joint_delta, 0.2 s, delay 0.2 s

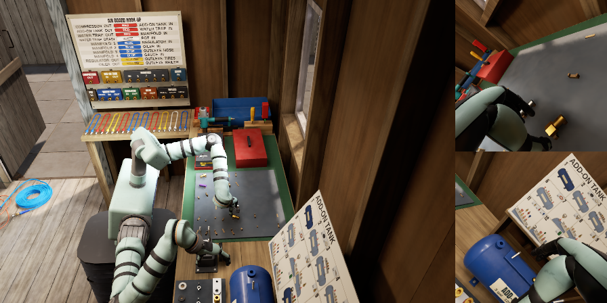R joints 3 95 58 117 138 -121 74, 387 -399 359, 0 0 -100, 100 0 0, 81, tips 13 -10 103, 18 89 104, 3 90 105. L joints 111 37 -104 107 -140 115 -61, 489 110 56, 0 0 -100, -44 -90 0, 24, tips 13 -14 105, 13 -65 105, 5 -37 62. Torso joints 162. Base. Camera 420 -1111 1359, 3 80 -60, 100 -6 -2

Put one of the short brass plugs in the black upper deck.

Rt500500500i500500500 L482483494469493485500491t500494500i500505500m500500500 B500500500
